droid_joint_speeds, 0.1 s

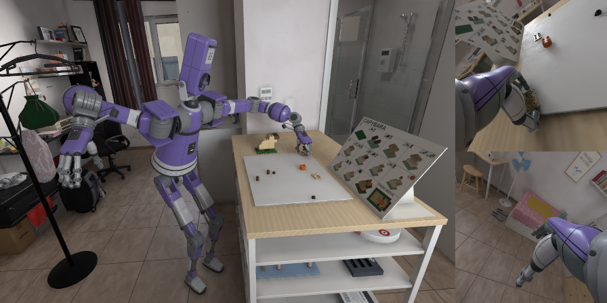R joints 87 142 -52 121 -88 68 -132, 209 -573 265, 0 0 -100, 54 -84 1, 96, tips 15 -12 123, 21 106 124, 4 106 125, -13 107 122. L joints 99 79 -87 81 114 -46 -42, 511 444 10, 0 0 -100, -85 53 0, 36, tips 15 -12 112, 16 -81 113, 6 -44 75, -10 -40 66. Torso joints 435. Base. Camera 911 -788 553, -57 73 -38, 80 60 -6

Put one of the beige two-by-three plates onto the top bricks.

[0.00, 0.00, 0.00, 0.00, 0.00, 0.00, 0.00, 0.00, 0.000, 0.000, 0.000, 0.000, 0.000, 0.000, 0.000, 0.000, 0.000, 0.000, 0.000, 0.000, 0.00, 0.00, 0.00, 0.00, 0.00, 0.00, 0.00, 0.63, 0.002, -0.012, -0.022, 0.007, 0.018, -0.021, 0.000, 0.000, 0.000, 0.000, 0.000, 0.000, 0.000, 0.000, 0.000, 0.00]
